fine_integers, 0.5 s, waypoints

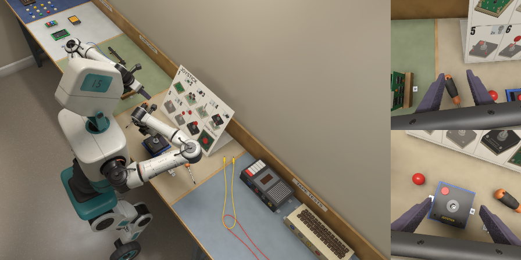R 331 -17 79, 30 4 -95, 26 -96 5, 111. L 405 232 132, 47 -1 -88, 16 -98 10, 50. Base. Camera -99 -915 1483, 36 48 -80, 83 -55 5
33101,-1749,7885,30697,4223,4877,11141,40542,23241,13162,29823,2812,7359,4967,0,0,0

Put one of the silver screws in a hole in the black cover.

32305,-10591,13833,27109,14450,2453,6387,40536,23236,13163,29801,2686,7437,4888,-2,-7,-2
